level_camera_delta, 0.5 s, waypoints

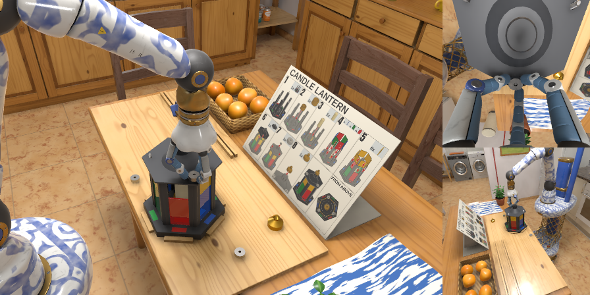R -45 561 629, -1 100 2, 100 1 -1, 21, tips 0 -20 146, 15 8 146, -12 13 146. Base. Camera 763, 2 61 79, 100 -3 0

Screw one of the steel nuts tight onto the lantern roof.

R500498500500500500505t500499500i503501500m497500500
